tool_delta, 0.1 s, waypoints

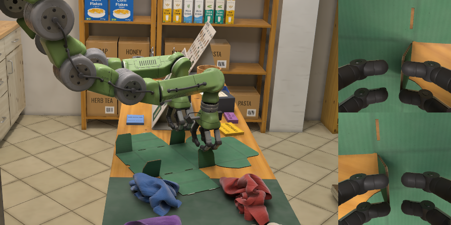R 146 687 1624, -4 99 9, -45 -10 89, 12, tips 18 -13 128, 18 15 129, -18 15 130, -18 -13 128. L 62 686 1785, 5 99 -9, -46 10 88, 13, tips 18 14 128, 18 -15 130, -18 -15 130, -18 13 128. Base. Camera 1592, 1 33 95, 100 -3 0

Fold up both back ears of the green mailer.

R501524523502500500503t500497502i500501500m500501500r500497503 L500476521499500500503t500501502i500499501m500499501r500502501 B500501500
